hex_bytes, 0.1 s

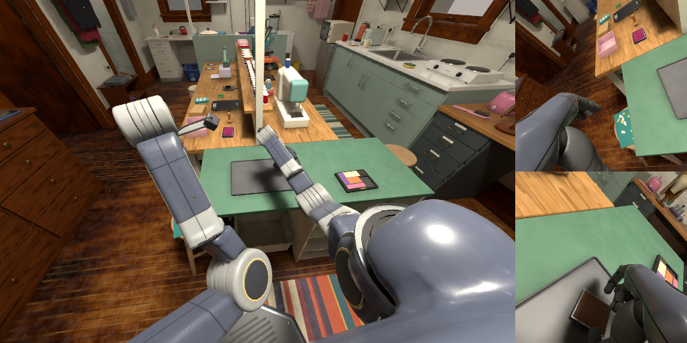R 131 582 620, 0 100 0, 89 0 45, 33, tips 16 14 109, 16 80 110, 6 44 74, -10 40 66, -21 39 59. L -207 343 347, 0 100 0, 45 0 -89, 96, tips 15 12 123, 21 -106 124, 4 -106 125, -13 -107 122, -28 -104 102. Camera 616, 0 71 70, 100 0 0

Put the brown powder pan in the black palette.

7FF80783E8008008009F2800800800800800800800800800800800800800800800800800800800800800000800800800800800800800800800800800800800800800
